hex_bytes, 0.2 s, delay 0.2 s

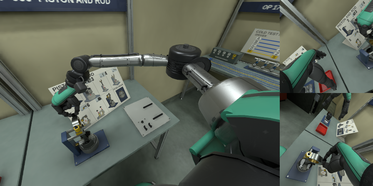R -271 347 269, 2 100 0, -91 2 -42, 1, tips 15 36 123, 16 59 125, 6 44 68, -10 40 60, -21 40 54. L -436 268 90, 0 100 0, 54 0 -84, 96, tips 15 12 123, 21 -106 124, 4 -106 125, -13 -107 122, -28 -104 102. Base. Camera 581, 1 65 76, 100 -2 0

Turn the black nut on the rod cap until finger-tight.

7FD7FF7F67F27F6C27FFF8008008008008008008008017F48008008007FB80A7EF800800800800800800000800800800800800800800800800800800800800800800800800800
